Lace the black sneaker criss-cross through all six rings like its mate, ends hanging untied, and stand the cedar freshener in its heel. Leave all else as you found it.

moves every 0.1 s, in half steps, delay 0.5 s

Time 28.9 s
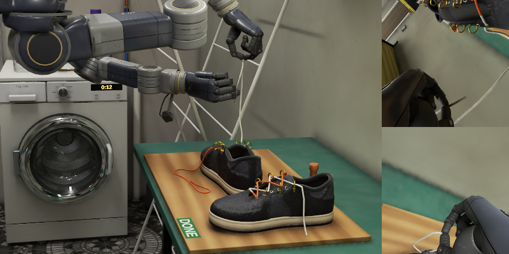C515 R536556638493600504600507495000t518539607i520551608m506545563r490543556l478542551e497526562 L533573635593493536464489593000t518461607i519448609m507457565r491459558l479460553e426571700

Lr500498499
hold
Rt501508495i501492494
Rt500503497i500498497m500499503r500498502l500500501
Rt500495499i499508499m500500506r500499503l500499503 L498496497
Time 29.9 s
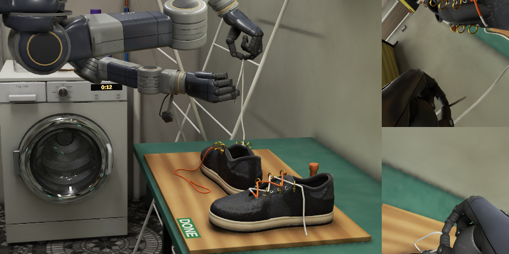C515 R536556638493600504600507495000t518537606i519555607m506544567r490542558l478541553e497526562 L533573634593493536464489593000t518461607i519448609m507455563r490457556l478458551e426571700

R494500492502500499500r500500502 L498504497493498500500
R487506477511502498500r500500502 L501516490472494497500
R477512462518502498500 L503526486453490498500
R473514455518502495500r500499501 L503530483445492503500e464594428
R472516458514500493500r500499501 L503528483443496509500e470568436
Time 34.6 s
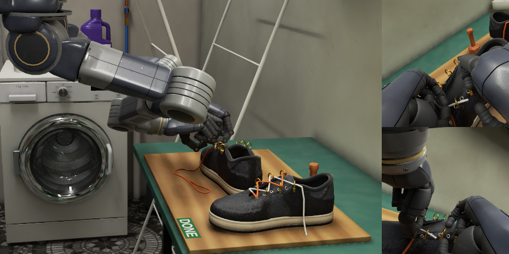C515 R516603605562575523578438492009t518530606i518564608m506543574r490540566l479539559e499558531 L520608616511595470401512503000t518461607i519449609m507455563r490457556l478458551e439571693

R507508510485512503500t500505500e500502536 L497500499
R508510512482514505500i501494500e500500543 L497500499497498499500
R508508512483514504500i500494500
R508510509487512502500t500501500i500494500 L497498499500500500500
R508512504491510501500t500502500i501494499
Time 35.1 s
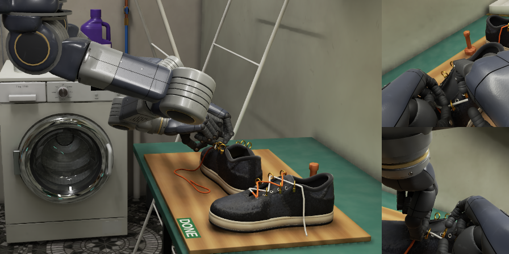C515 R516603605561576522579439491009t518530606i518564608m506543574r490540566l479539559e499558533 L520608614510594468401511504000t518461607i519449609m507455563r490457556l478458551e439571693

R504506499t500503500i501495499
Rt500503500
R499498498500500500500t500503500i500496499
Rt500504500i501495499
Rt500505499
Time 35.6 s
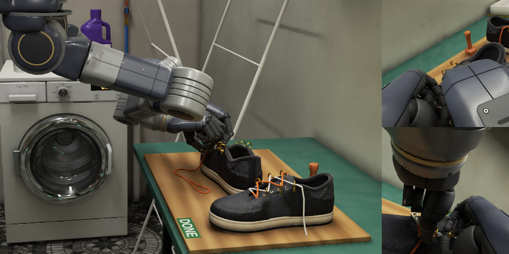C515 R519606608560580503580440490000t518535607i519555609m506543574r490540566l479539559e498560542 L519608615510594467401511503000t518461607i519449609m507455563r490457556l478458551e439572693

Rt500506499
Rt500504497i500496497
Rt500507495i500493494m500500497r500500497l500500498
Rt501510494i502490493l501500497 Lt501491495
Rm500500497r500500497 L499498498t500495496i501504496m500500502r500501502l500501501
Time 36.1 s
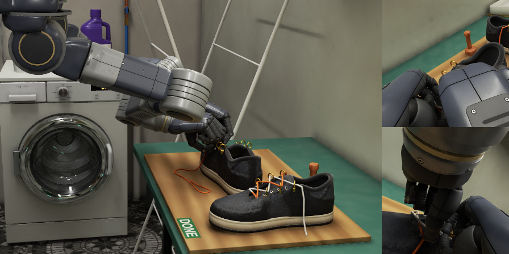C515 R520607608560580501580440490000t518538608i520551609m506543574r490540566l479539559e498560543 L519608615510594467401511503000t518461607i519449609m507455563r490457556l478458551e439572693

R499498498m500500497r500500497l501501498 Lt500503498i500495498m500501504r500501504l501502505
Rm500500497r500500497l501501498 Lt500509501i499488499m500501509r500504507l500501506
Rm500500497r500500497l500500498 Lt500510500i499488500m500501506r500502507l501502507
Rm500500497r500500497l500500498 Lt500507501i499492501r500501505
Rm500500497l500500498 Lm500500504r500499503
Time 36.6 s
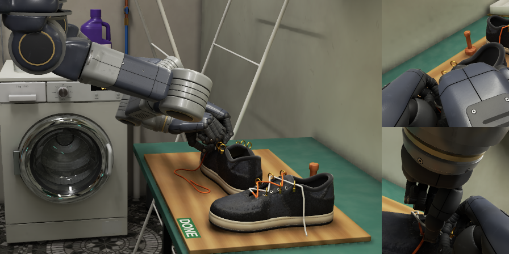C515 R520607608560580501580440490000t518538607i519551609m506544571r490540563l479539557e498560543 L519608615510594467401511503000t518461607i519448609m507455563r490457556l478458551e439572693

Rm500500497r500501498l500501498 Lr500500502
R497498499m500500497r500501498l500501498 L497496499
R494490499496500498500 L496488501
R493480493494500499500m500501498r500501499l500501499 L497480502498500501500
R495472482490498507500 L501476490493502512500
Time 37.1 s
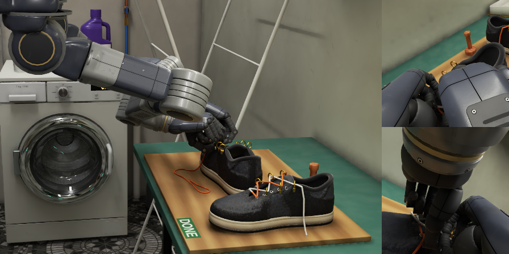C515 R520607608560580501580440490000t518538607i519551609m506544567r490540559l479540553e498560542 L519608615510594467401511503009t518470607i518436608m507457572r490460565l479461559e439572693

R498470468483496518500r500501499 L503474476487506523500
R504468455480494525500r499501499e514458448 L506474465481508529500
R507470450480492528500r499501499e511452440 L506474462479506533500
R505472449479492530500r500502499 L505474461479506533500
R505472449480494532500 L505474461480508532500
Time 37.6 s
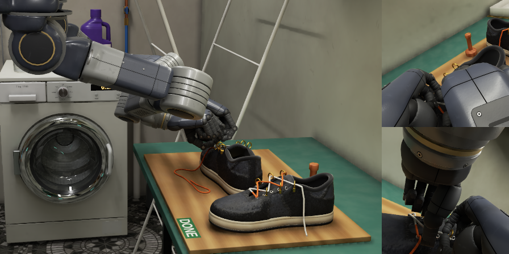C515 R519603606559581498581441493000t518538607i519551609m507545563r490541557l478542551e499557541 L519604614506594465400508503009t518470607i518436608m507457574r490460566l479461559e440569694

R506472451481494529500r500501500 L505476461480508532500
R505476453482492527500 L505478463479506530500e536494467
R503486472488496518500 L502486477486504519500e521494481
R499494491
R497498499500500500500
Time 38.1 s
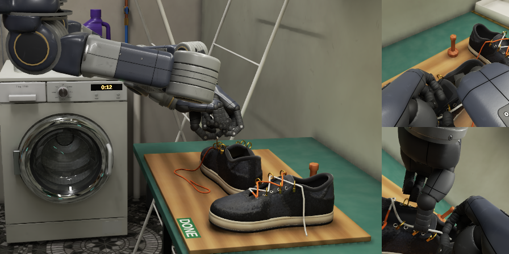C515 R520596592535592484594466508000t518538607i519551609m507545563r490543556l478542551e501546525 L520597604476582449403479511009t518470607i518436608m507457574r490460566l479461559e452563688

R497498502
hold
hold
R500500500
R500500500
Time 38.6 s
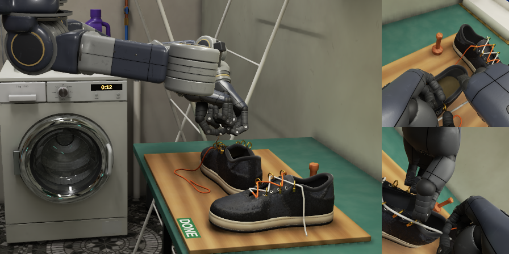C515 R520592586524594477597479514000t518538607i519551609m507545563r490543556l478542551e500542518 L521594598462572442408466518009t518470607i518436608m507457574r490460566l479461559e457562684

hold
R497500499
hold
hold
L490504478501488490500t500495500i500504500
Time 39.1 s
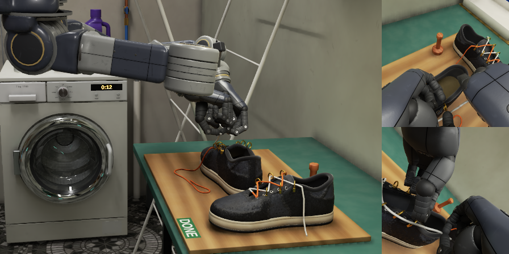C515 R521593586524594477597479514000t518538607i519551609m507545563r490543556l478542551e500542518 L521594598463572442408466517009t518470607i518436608m507457574r490460566l479461559e457562684

L484508458501478480500i500505500
L485508462501482483500i500505500
L490508478499490491500i501505500
Li501505500
Lt500498500i501505500
L497500499t500497500i500505500
Li500505500
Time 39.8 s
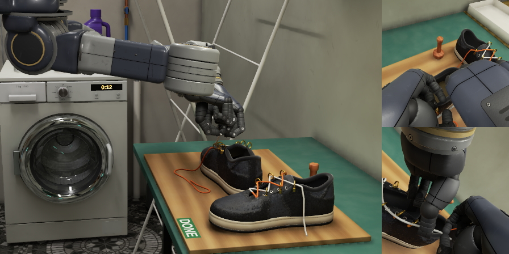C515 R520593586524594477597479514000t518538607i519551609m507545563r490543556l478542551e500542518 L519595592477576439403476507003t518466607i518440608m507457574r490460566l479461559e455564685

Lt500497499i501505499
Lt500496499i501505498
Lt500495499
hold
Lt500498498i500503498
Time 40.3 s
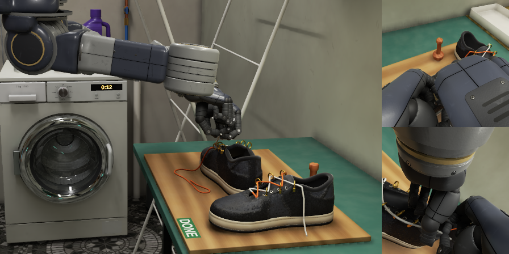C515 R521593586524594477597479514000t518538607i519551609m507545563r490543556l478542551e500542518 L519596591479576438403477505000t518463607i519447608m507457574r490460566l479461559e455565684

Lt501494496i501506496m500500498r500499498l500499498
Rt500506496i501495496m500500502r500499501l501499501 Lt501491494i502509494m500500497r500500497l501500497
Rt500499498i500505498m500497504r500498505l501498505 L498498501m500500497r500500497l501500497
Rt500493499i499512499m500499509r500499506l500499505 Lt501491495m500500497r500500497l501500497
Rt500491501i498513500m500500506r500498508l500499504 Lm500500497r500500497
Rm500500504 L499498498m500500497r500500497l500500498
Rt500497500m500500502l500500502 Lm500500497r500500497l500500498
Rm500500503l500500502 L497498499m500500497l500499498
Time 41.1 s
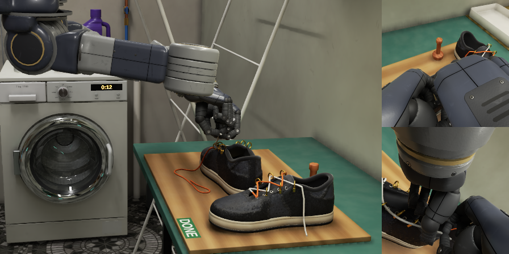C515 R520593586524594477597479514000t518538607i519551608m507545564r490543557l478541552e500542518 L519596591479576438403477505000t518462607i519449608m507457572r490460564l479461557e455565684

R499496498r500500501 L497498502500498500500m500500497r500499497l500499498
R505482489501496502500i500499500e496486479 L502494518510490508500m500500497
R513468484503492505500e491478461 L508488538519480518500m500500497l500499499
R526484500509480511500l501499501e485490448 L513484544525474524500m500499498r499499499l500499499
R537508523514468517500e483504449 L513486544526474526500
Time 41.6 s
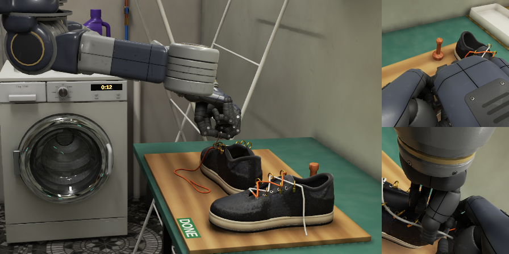C515 R520593586524594477597479514009t517530607i517565608m507543572r490540565l478540558e500542518 L519596591479576438403477505000t518462607i519449608m507456567r490460559l479461554e455565684

R543520536516462521500 L513492544525474524500r500499499l500499499
R544522541518460520500 L514502546525474524500r500498499e527454482
R544522541519460518500 L514514546524474525500
R544522541519460521500 L514522546524474525500
R545524542519460521500 L513526544526474526500
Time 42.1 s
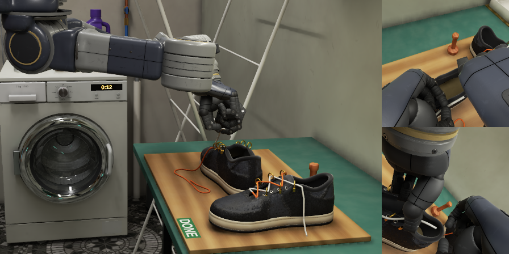C515 R525590586520597484596484524009t518530606i518564608m507543574r490540566l479539559e498540508 L521594599476581446408464486000t518462607i519449608m507456563r490459557l478459551e460555684

R542522542519462518500 L513526542525476524500
R528514527512476511500 L509516528516486513500
L499504510505496504500
hold
R496498501502500499500
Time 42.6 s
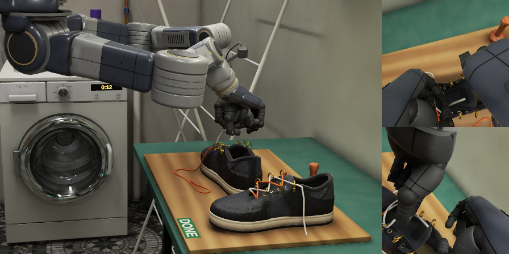C515 R537596598502600503582497557009t518530606i518564608m507543574r490540566l479539560e495546504 L525597613468585459427450454000t518462607i519449608m507455563r490457556l478458551e467546677

R497500499
L500500500502500499500
R497500499507502500500e496506493 L502502499506500498500
R497498499515504497500 L502500499512500497500
R498498497518504495500 L502500499516502495500
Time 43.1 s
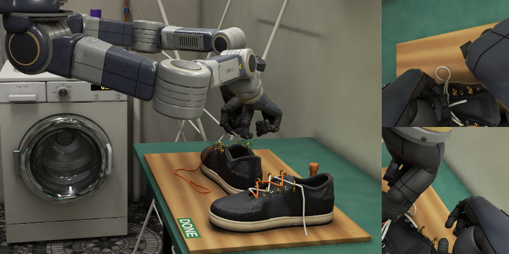C515 R542598603494599510573497568009t518530606i518564608m507543574r490540566l479539560e496549506 L526600618463586464436449443000t518462607i519449608m507455563r490457556l478458551e469545675

R498498497521504496500 L502500499517502493500
R496500498527504497500 L504500499522502490500
R496502498533506495500e464550471 L506502498528502489500e518478469
R499502496537508495500 L506502498533502488500
R499502496536506496500 L506502498531502489500
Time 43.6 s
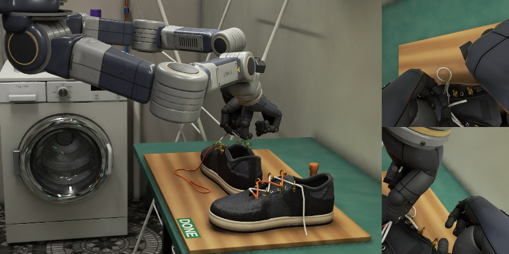C515 R542598603495598518574491567009t518530606i518564608m507543574r490540566l479539560e493553503 L527601618465589470435454440000t518462607i519449608m507455563r490457556l478458551e471543672

R499502498526504500500 L506504494521502491500
R498502501513502506500 L506504494511502495500
R500502500507502510500 L504504495
R500502500502500511500 L503504493
R500500500495500518500 L505506489493500504500
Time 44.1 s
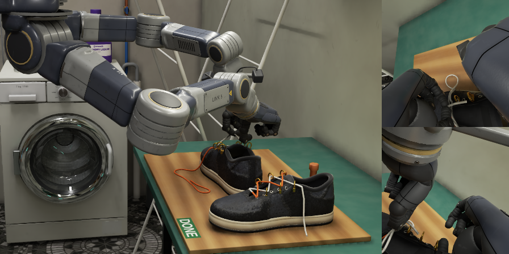C515 R542599603501589546577470556009t518530606i518564608m507543574r490540566l479539560e483567495 L529602619473596494430476432000t518462607i519449608m507455563r490457556l478458551e475539664

R501500502489502524500e530466513 L507506486488502510500
R501500502486500519500 L505504489487500509500
R501500502484496513500 L501502494486496504500
R501496502485492510500 L499500498485492503500
R498498501484492508500 L497500499484492501500
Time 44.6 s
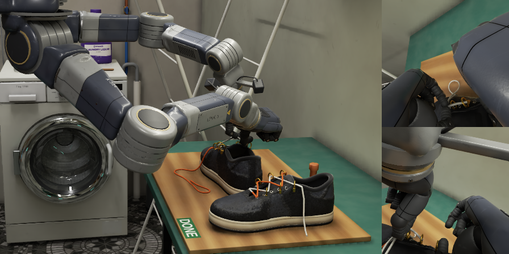C515 R542599603495584554580471552009t518530606i518564608m507543574r490540566l479539560e483568495 L531603617476597501429483431000t518462607i519449608m507455563r490457556l478458551e476539659

R498500501482492509500 L497502499484492501500
R501500502483492511500 L499502498483492504500e497504509
R501500502483492511500 L499502498485492503500
R500500500483492511500 L499500498485492503500
R501500502485494510500 L498502497485492503500
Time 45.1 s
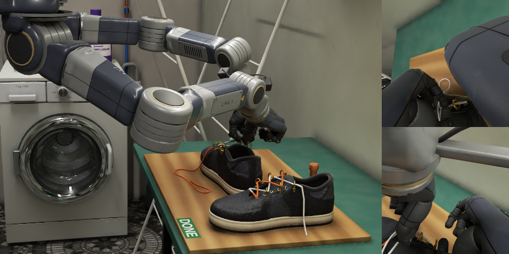C515 R543600602480588542581491557009t518530606i518564608m507543574r490540566l479539560e490559500 L533604614470595487433469432000t518462607i519449608m507455563r490457556l478458551e476542661

R501500502484494508500 L499502498485492503500
R500500500482494509500 L497502499485492503500
R500500500483494511500 L497502499485494503500
R498500501490496507500 L497500499491496501500
R498498501 L497498499497498499500
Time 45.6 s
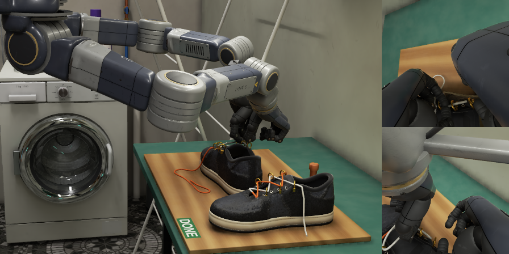C515 R543600602468591526577509563009t518530606i518564608m507543574r490540566l479539560e495553507 L533605612469590471439457433000t518462607i519449608m507455563r490457556l478458551e474544664

hold
hold
hold
L498500501
hold
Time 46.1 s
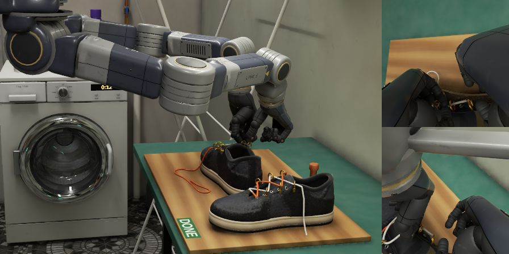C515 R543601602460591512573523565009t518530606i518564608m507543574r490540566l479539560e498549514 L533606611469586459444449435000t518462607i519449608m507455563r490457556l478458551e473547666

hold
R496498501
hold
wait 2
R486502512491496494500t500505500i501495500 L497498502494500502500
R473506525483494485500e509472518 L497498502489502502500
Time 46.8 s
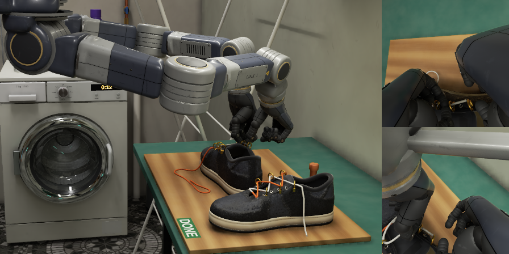C515 R543600602461591513573523565009t518530606i518564608m507543574r490540566l479539560e498549514 L533606611470586459444449435000t518462607i519449608m507455563r490457556l478458551e473547666

R469508530481496482500i501495500 L497500502487502502500
R472508526482496483500i500495500 L497500502487500502500
R481512515485496488500t500501500i500495500 L498498501
R494514502489496491500t500502500i500495500
R501510497t500503500i501495499
Rt500503500
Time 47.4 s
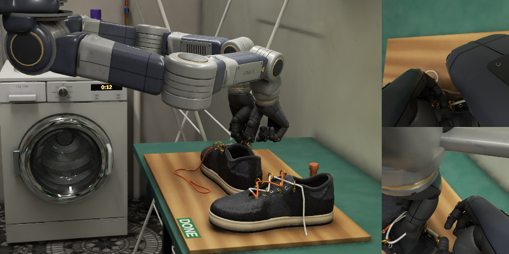C515 R540602604467594504573523565003t518534606i518560608m507543574r490540566l479539560e500544517 L533606611468583455444445438000t518462607i519449608m507455563r490457556l478458551e472549668

Rt500503500i501495499
Rt500504500
Rt500504500i500496499
R497498499t500506499
Rt500503498
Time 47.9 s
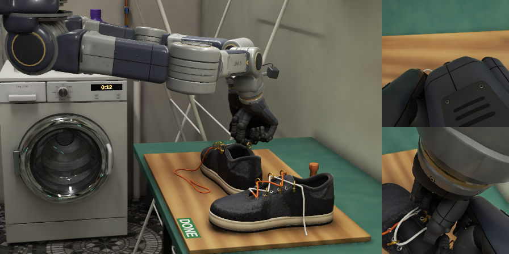C515 R538605607476597493573523565000t518537606i519553608m507543574r490540566l479539560e501542520 L533606611468581451444442441000t518462607i519449608m507455563r490457556l478458551e471549669

Rt501506496i502494496m500500498r500501498l500501498
Rt501509494i502491494m500500497r500500497l501500497
Rt501510494i502491494m500500497r500500497l501500497
Rm500500497r500500497l501500498 L496498501
Ri502491494m500500497r500500497l500500498
Rm500500497r500500497l500500498 L496500501
Rm500500497r500500497l500500498
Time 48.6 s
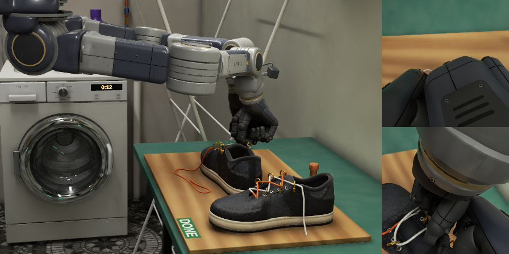C515 R538605607476597494573523565000t518539608i520551609m507543573r490540565l479539558e501542520 L533605611468581451444442441000t518462607i519449608m507455563r490457556l478458551e471549669

Rm500500497r500500497l500501498
Rm500500497l500501498
Rm500500497r500501498l500501498 Lt501493496i502506496r500500501l500500501
Rm500501498 Lt500499498i500499498m500500502r500501502l501501504
R497498499r500501498l500501499 L498498501t499506500i498490500m499501509r500501505l501502506
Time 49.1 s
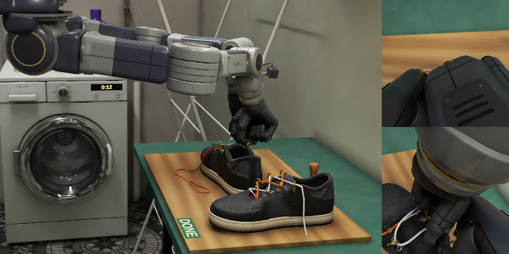C515 R538605607476597494573523565000t517539608i519551609m507543568r490540561l479539555e501542520 L533606611468581451444442441000t518462607i519449608m507455563r490457556l478458551e471550669

Rm500501499r499501499l500501499 Lt499509502i496487500m499500508r500502505l501502506
Lt500509502i497488501m500500506l500501502
Rr499501499 Lt500504500i498495500m500500504r500500502l500500502
Rr500502499 L497498499i499499500r500500502l500500502
Ll501501502
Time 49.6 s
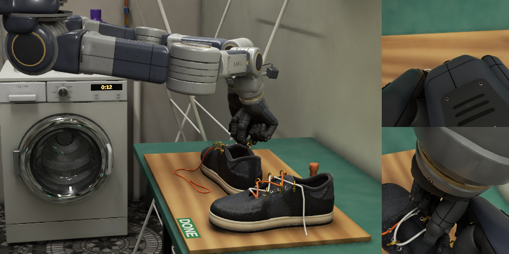C515 R538605607476597494573523565000t517539608i519551609m507544564r491541558l479541552e501542520 L533606611468581451444442441000t518462606i521448607m507456564r490458558l478459553e471550669

R500494500497500499500 L499492503r500500502l500500501
R502488499493502500500 L503484508r500500502l500500501
R506480491493502493500 L509478503496502493500
R512472478495498477500 L512474490490504478500r500501501e492494520
R518468466498496468500 L513472477486506468500r500501501
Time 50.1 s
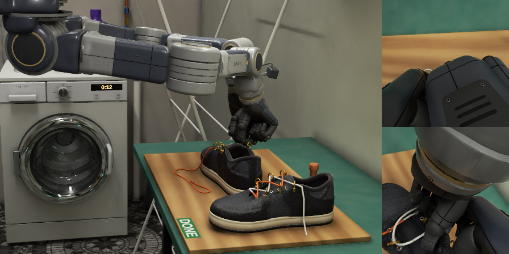C515 R538605607476597494573523565000t517539608i519551609m507545563r490543556l478542551e501542520 L533605611468581451444442441010t517470607i518435608m506456574r490459563l479461559e471549669

R520468461502494463500 L515472471486508464500
R520470458504492462500e484482446 L518472469485506462500
R522470457505492461500e480484444 L519472471485506462500
R522472457505494461500e477494443 L519474471483506463500
R520472458504494462500e476502449 L518474469483508463500
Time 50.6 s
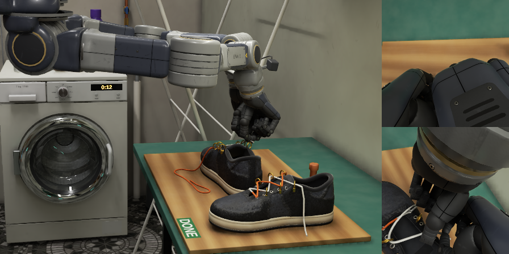C515 R541600603487598489575517564000t517539608i519551609m507545563r490543556l478542551e500537516 L536601610476582448437446445010t517471607i518436608m506456574r490459566l478461560e469548673

R515480468502494470500e481508460 L511480476487506470500
R506490484 L503490491
R501496497501500497500 L500496500498500497500
hold
hold
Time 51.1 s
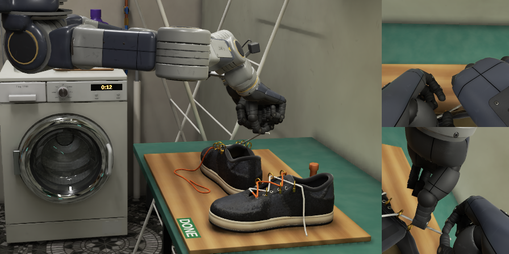C515 R549592592524597493571487569000t517539608i519551609m507545563r490543556l478542551e494534500 L542593601500577437417465457010t517471607i518436608m506456574r490460566l478461560e464554679

hold
L507500474509496492500t500497500i500504500
L514504452516492487500t500495500i501505500
L511508459512494490500i501505500
L506510480507496493500i501505500
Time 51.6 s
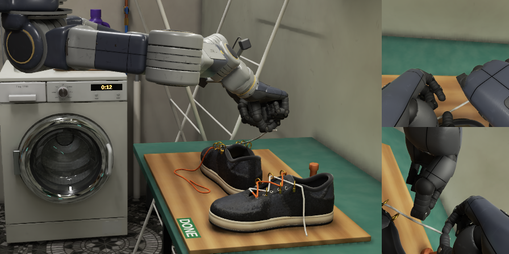C515 R551590589534594495568479570000t517539608i519551609m507545563r490543556l478542551e493534498 L544591599507574434413472459010t517471607i518436608m506456574r490460566l478461560e463555680

Li500505500
L496502501t500498500i500505500
Lt500498500i500505500
Lt500497499i501505499
Lt500497500i501505499
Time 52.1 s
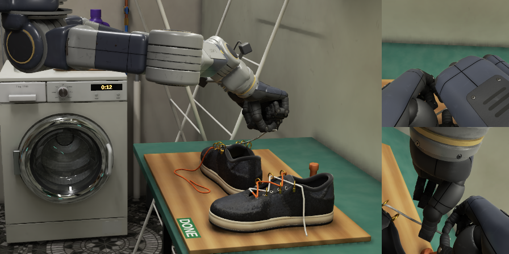C515 R551590588534594495569479570000t517539608i519551609m507545563r490543556l478542551e493534498 L547592592515579440413481454003t517466607i518440608m506456574r490460566l478461560e468554672

Lt500497500i501505499
Lt500496500
Lt500495499
Lt500499499i500501499
Lt500496497i500505496m500500499r500500499l501500499
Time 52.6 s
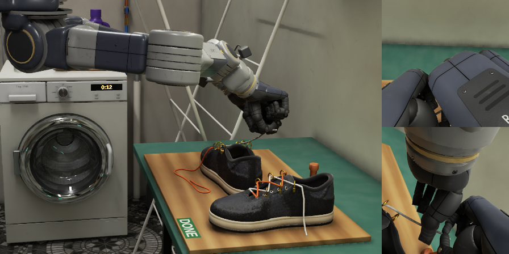C515 R551590588534594495568479570000t517539608i519551609m507545563r490543556l478542551e493534498 L547593592515579441413482453000t517463607i519448608m506456574r490460566l478461560e468554672

Rt501508495i502493495m500500501r500500501l500500501 Lt500493495i501508494m500500497r500500497l501500497
Rt500501497i500501497m500498503r500498503l501499503 L498498501t501490495i502509494
Rt500494500i499510499m499499509r500499505l501498507 Lt501491495m500500497r500500497l501500497
Rt500491500i498512500m499501508r500498505l500498504 Lm500500497r500500497l501500498
Rt500491501i498511501l500499502 Lm500500497r500500497l500500498
Ri499505500m500499503r500500502l500500502 Lm500500497r500500497l500500498
Rm500499503r500500502 Lm500500497r500500497l500500498
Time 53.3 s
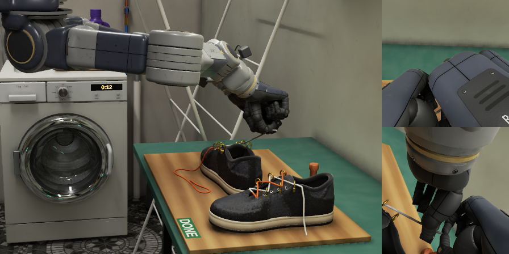C515 R551590588534594495569479570000t518539607i520552608m507544564r490542557l478541552e493534498 L547593592515579441413482453000t518461606i522450608m506456572r490460564l479461557e468554672

Rm500500501r500500502 Lm500500497l500499498
R499488496m500500501r500500502l501500502 L490496507506506494500m500500497r500499498l500499498
R506472487502504499500r500500502 L477492515514518486500m500500497e489492527
R495474484508512494500 L468488521522522478500m500499498l500499499e484484537
R470496491519520490500 L465488523528520477500r499499499l500499499
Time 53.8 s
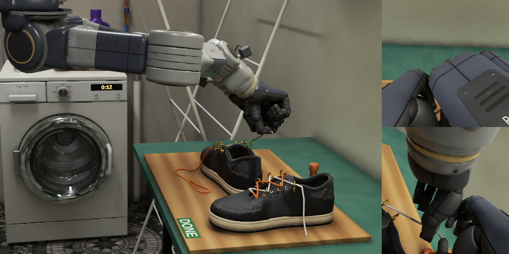C515 R551590588534594495569479570009t518530607i518564608m506543573r490541563l478539558e493534498 L547593592515579441413482453000t517461606i519450608m506456567r490460559l479461554e468554672

R453514498526526488500 L466490520533514481500m500499499
R448522501529528486500e481592489 L466492518538508485500r500499499
R446522502529528486500e477596498 L467496515541502490500r500498499
R445522503529528486500e473598506 L467502515543498493500
R446522502529528486500e467598512 L468506516543500496500
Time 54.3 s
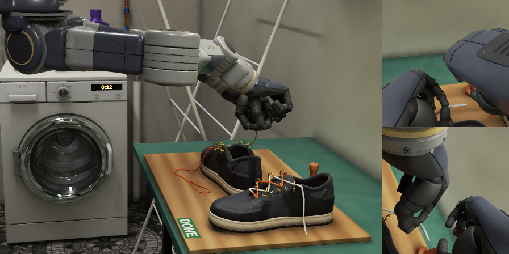C515 R549586586537593499573472562010t518529607i518564608m506543574r490541565l479539560e491537494 L542591596520585452406502465000t517461606i519450608m506455563r490459557l478459552e465551679

R445522503529526486500e463592517 L466510518540502500500
R445522503529526483500e462586523 L467514519537506502500
R445522503529526483500e458580528 L467518519531514503500
R445522503529526483500e459572532 L468520521525520505500
R444522506529526483500e462564537 L469520523518526505500
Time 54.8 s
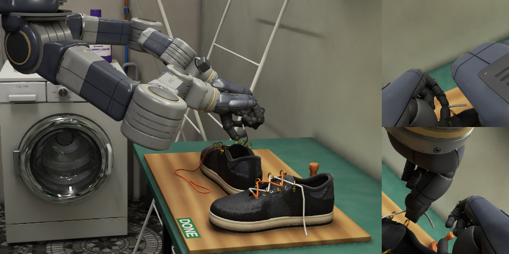C515 R535592587550586513581449529010t518529607i518564608m506543574r490541566l479539560e483564493 L533592602527595487406523473000t517461606i519450608m506455563r490457556l478459551e468543676

R456518505523520487500 L473516518512524504500
hold
R496500501502502499500
L499500498
hold
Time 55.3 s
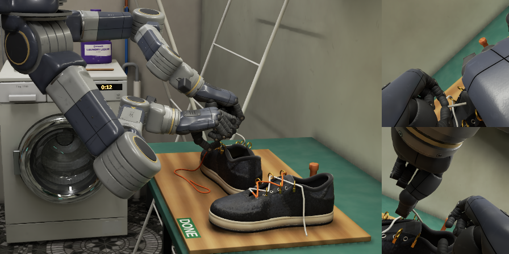C515 R520598588566572521574434491010t518529607i518564608m506543574r490541566l479539560e471586501 L524597609524596510403525495000t517461606i519450608m506455563r490457556l478459551e468538677

hold
R497498499506494506500 L499500498503494505500
R499500498514490510500 L500500493508490509500
R501500497517488511500 L502500489509488511500
R501500497517486511500 L502502489509488511500
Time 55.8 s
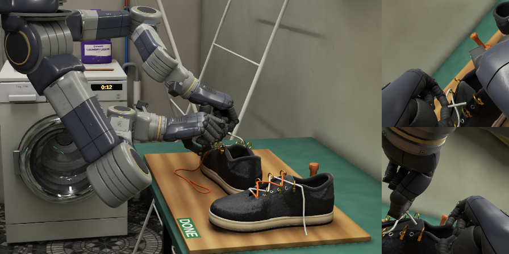C515 R518599588569569522572432485010t518529607i518564608m506543574r490541566l479539560e470588503 L523598610524596511403524500000t517461606i519450608m506455563r490457556l478459551e467537679

R501500497519484511500 L500504488512486511500
R501500497522484512500 L498506487512486511500
R499500498518490510500 L498506487507492507500e516494463
R499500498514496503500e491492487 L498506489e507498481
R500502500510500493500e496494493 L497508488497502492500e503508493
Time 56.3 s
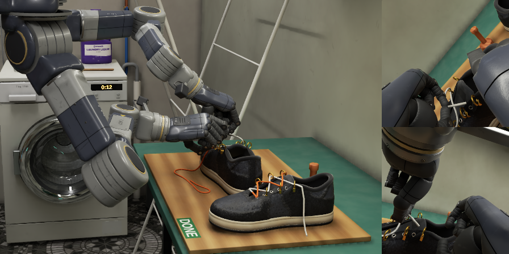C515 R518600588561571536579440485010t518529607i518564608m506543574r490541566l479539560e468585496 L523599608515597519402517493000t517461606i519450608m506455563r490457556l478459551e471537672

R498502501506502487500 L494510487493502483500
R497502502497502481500 L493510490484504479500
R498502501487504480500 L497506495475504480500
R499502503482502480500 L496506498471504481500
R501502504481502482500 L496506498468506480500e475528545
